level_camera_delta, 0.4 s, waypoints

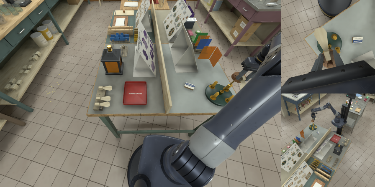R 573 495 421, -1 100 0, -97 -1 24, 34. Base. Camera 1590, 0 84 54, 100 0 0

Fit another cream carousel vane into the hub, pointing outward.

R501477499 B500500500
